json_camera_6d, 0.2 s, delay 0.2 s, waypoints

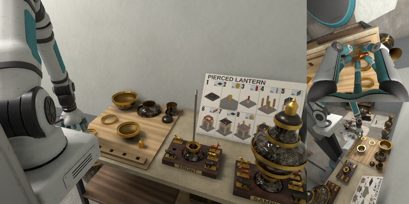R -358 162 970, 5 88 48, 11 -48 87, 36, tips 0 -26 146, 25 -8 146, 15 21 146, -16 21 146, -25 -8 146. Base. Camera 641, -5 -88 -48
{"arm": {"position": [-0.358, 0.162, 0.970], "rotation": [-0.992, -0.013, 0.122, 0.113, -0.480, 0.870], "gripper": 0.036, "thumb": [0.000, -0.026, 0.146], "index": [0.025, -0.008, 0.146], "middle": [0.015, 0.021, 0.146], "ring": [-0.016, 0.021, 0.146], "little": [-0.025, -0.008, 0.146]}, "base": [0.000, 0.000, 0.000]}

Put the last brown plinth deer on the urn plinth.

{"arm": {"position": [-0.358, 0.162, 0.970], "rotation": [-0.994, -0.003, 0.113, 0.100, -0.483, 0.870], "gripper": 0.020, "thumb": [0.000, -0.016, 0.146], "index": [0.016, -0.005, 0.146], "middle": [0.009, 0.013, 0.147], "ring": [-0.010, 0.014, 0.146], "little": [-0.015, -0.005, 0.147]}, "base": [0.000, 0.000, 0.000]}
